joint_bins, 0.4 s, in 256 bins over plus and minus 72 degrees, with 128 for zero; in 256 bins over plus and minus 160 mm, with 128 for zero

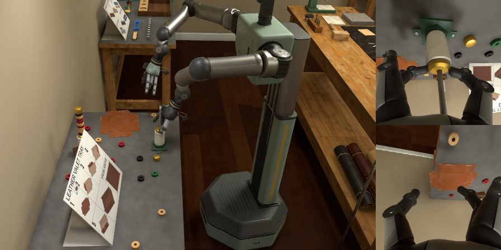R joints 92 56 -106 108 -58 -21 42, 592 -281 183, 41 4 -91, -9 100 0, 79, tips 0 -49 145, 23 102 130, 0 47 147, -23 103 129. L joints 95 9 -126 101 -57 -32 83, 563 49 112, 51 4 -86, 12 99 12, 37, tips 0 29 129, 23 -87 141, 0 -26 131, -23 -78 145. Torso joints 810. Base. Camera 799 1618 1291, -19 -79 -59, -98 21 4

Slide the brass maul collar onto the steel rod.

128 128 128 128 128 128 128 161 128 128 128 128 128 128 128 128 128 128 128 128 128 128 129 128 126 129 130 87 128 131 128 128 128 128 128 125 128 128 128 128 128 128 128 128
